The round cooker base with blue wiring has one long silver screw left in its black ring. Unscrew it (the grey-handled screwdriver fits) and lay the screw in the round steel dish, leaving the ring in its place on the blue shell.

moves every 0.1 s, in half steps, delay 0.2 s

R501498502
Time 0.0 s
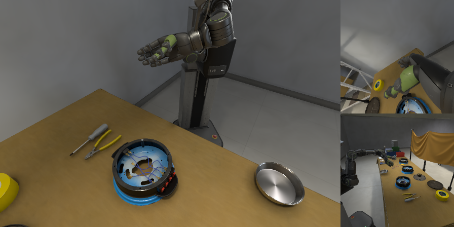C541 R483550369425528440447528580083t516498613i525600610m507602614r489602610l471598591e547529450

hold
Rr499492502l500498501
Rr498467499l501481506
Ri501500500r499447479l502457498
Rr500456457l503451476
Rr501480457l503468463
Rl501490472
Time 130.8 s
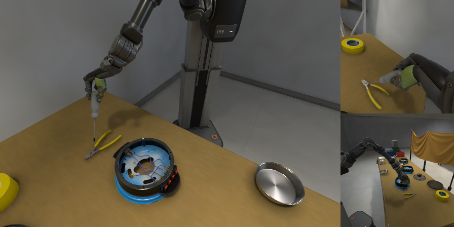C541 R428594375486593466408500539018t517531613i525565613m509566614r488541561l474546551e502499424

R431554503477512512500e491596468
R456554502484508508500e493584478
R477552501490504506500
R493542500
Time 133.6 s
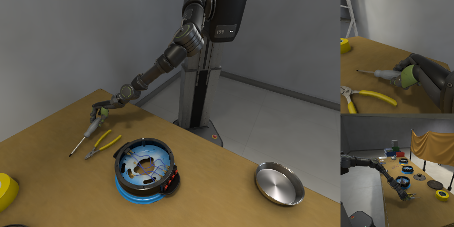C541 R419633384465581454413490548021t516530614i526566613m507568615r488546560l474544554e517551411

R504516507
R502504503
hold
hold
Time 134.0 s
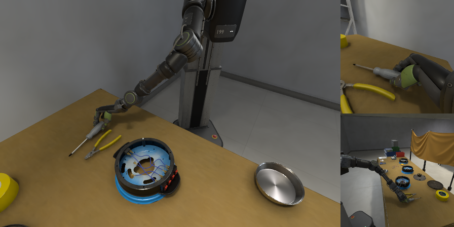C541 R419639385463581455413487548021t517530614i526566613m507568615r488546560l474544554e517558413

hold
R503502501
R503506501
R501510502
R501510502
R501510502
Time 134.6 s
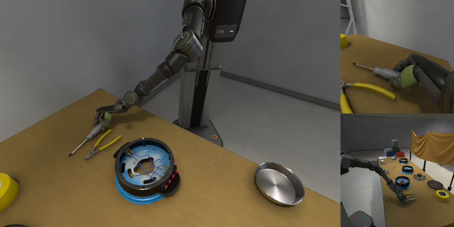C541 R420639385463581455413488548021t517530614i526566613m507568615r488546560l474544554e517558414

R503512501
R501496502
hold
hold
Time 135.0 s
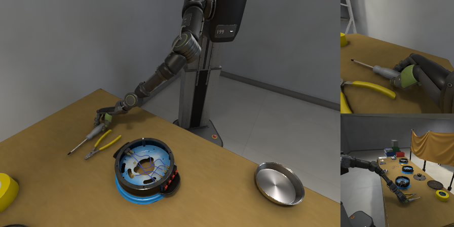C541 R419641385463581455413487548021t518530614i526567613m507568615r488546560l474544554e516560414

hold
hold
R503498501
Rt500506499i499498500m500497499r500500499
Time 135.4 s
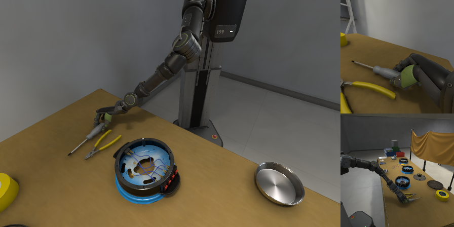C541 R419641385463581455413488548021t518530614i526567613m507568615r488546560l474544554e516559414

Rt500501500i500499500m500499500r500500499
Rt500499500i500501500m500501500r500500501
Rt500499500i500502500m500502500r500500501
Rt500498500i500503501m500502500
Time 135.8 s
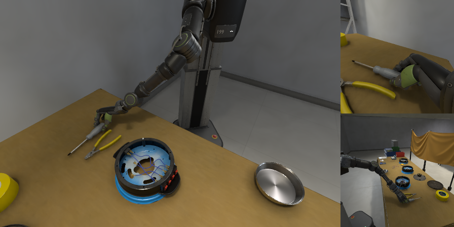C541 R419641385463581455413487548022t517529614i526567613m508568615r488546559l474544554e516559414

Rt500498500i500504501m500503500
Rt500495499i500509500m500507499r500500501l500500501
R501496502i500508500r500500502l500500502
Rt499498499i500506500r500500502l500500503
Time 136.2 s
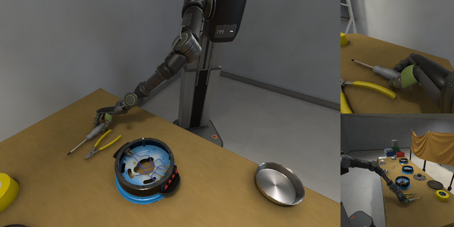C541 R419641385463581455413488548027t517527614i526569614m508571615r488546560l474544554e516559414

Rm499501500r500500502
hold
Rr500500501
hold
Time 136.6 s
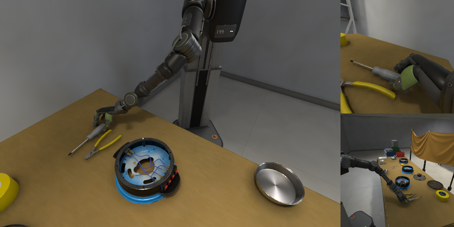C541 R419641385463581455413488548035t517524613i526573614m507577614r488546562l474544557e516559414

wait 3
R501482502
R501464502
R503442501
R503430501
R501428502
